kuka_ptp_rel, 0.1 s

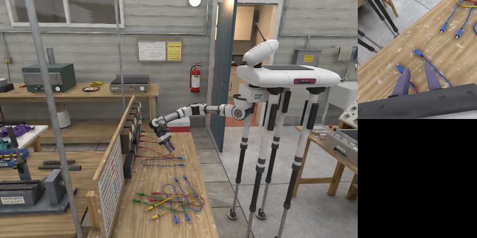R joints 43 81 -94 76 -61 100 -114, 722 23 103, -53 35 -77, 54 84 1, 32. Torso joints 674. Base. Camera 806 1383 889, -9 -92 -37, -100 9 1

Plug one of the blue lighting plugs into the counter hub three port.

PTP_REL {A1 -2.78, A2 0.43, A3 -1.78, A4 -1.15, A5 -0.41, A6 1.14, A7 -4.97}
